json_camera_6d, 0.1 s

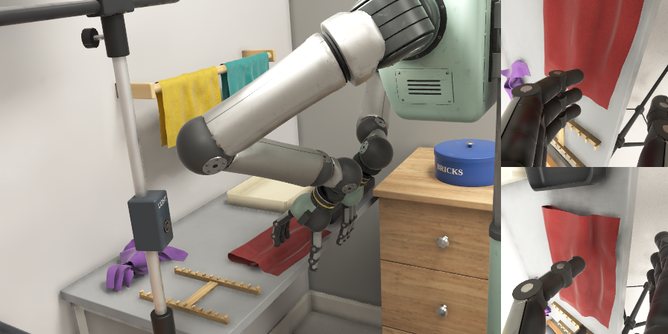R 182 123 1417, -47 66 58, 69 69 -22, 71, tips 0 -8 143, 23 81 144, 0 80 144, -23 80 144. L 86 172 1289, -47 66 59, 70 68 -21, 78, tips 0 85 140, 23 -10 147, 0 -10 147, -23 -10 147. Base. Camera 1393, -9 -95 -31
{"right": {"position": [0.182, 0.123, 1.417], "rotation": [0.547, -0.294, 0.784, 0.691, 0.687, -0.224], "gripper": 0.071, "thumb": [0.000, -0.008, 0.143], "index": [0.023, 0.081, 0.144], "middle": [0.000, 0.080, 0.144], "ring": [-0.023, 0.080, 0.144]}, "left": {"position": [0.086, 0.172, 1.289], "rotation": [0.536, -0.314, 0.784, 0.702, 0.681, -0.207], "gripper": 0.078, "thumb": [0.000, 0.085, 0.140], "index": [0.023, -0.010, 0.147], "middle": [0.000, -0.010, 0.147], "ring": [-0.023, -0.010, 0.147]}, "base": [0.000, 0.000, 0.000]}

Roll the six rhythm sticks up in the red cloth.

{"right": {"position": [0.183, 0.128, 1.418], "rotation": [0.547, -0.294, 0.784, 0.691, 0.687, -0.225], "gripper": 0.071, "thumb": [0.000, -0.008, 0.143], "index": [0.023, 0.080, 0.144], "middle": [0.000, 0.080, 0.143], "ring": [-0.023, 0.079, 0.144]}, "left": {"position": [0.086, 0.177, 1.291], "rotation": [0.536, -0.314, 0.784, 0.702, 0.681, -0.208], "gripper": 0.077, "thumb": [0.000, 0.086, 0.140], "index": [0.023, -0.010, 0.147], "middle": [0.000, -0.010, 0.147], "ring": [-0.023, -0.010, 0.147]}, "base": [0.000, 0.000, 0.000]}
